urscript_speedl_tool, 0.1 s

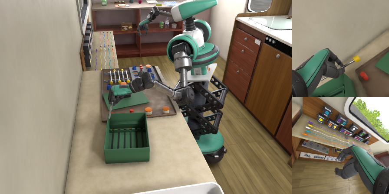R -25 600 1945, 0 100 -1, -97 0 25, 30, tips 15 25 124, 24 69 125, 7 69 125, -10 40 66, -21 39 60. L -171 642 949, -43 90 -2, 90 43 6, 0, tips 15 -36 124, 16 -55 126, 6 -45 63, -10 -42 56, -22 -42 51. Base. Camera 779, 0 54 84, 100 0 0

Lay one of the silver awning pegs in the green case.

speedl(in_tool([0.000, 0.000, 0.000, 0.00, 0.00, 0.00]), a=5) # right
rq_move(176) # right
set_thumb([0.000, 0.000, 0.000]) # right
set_index([0.000, 0.000, 0.000]) # right
set_middle([0.000, 0.000, 0.000]) # right
set_ring([0.000, 0.000, 0.000]) # right
set_little([0.000, 0.000, 0.000]) # right
speedl(in_tool([-0.245, 0.028, -0.021, 0.23, 0.03, 0.06]), a=5) # left
rq_move(255) # left
set_thumb([0.000, 0.000, 0.000]) # left
set_index([0.000, 0.000, 0.000]) # left
set_middle([0.000, 0.000, 0.000]) # left
set_ring([0.000, 0.000, 0.000]) # left
set_little([0.000, 0.000, 0.000]) # left
set_base([0.000, 0.000, 0.00])
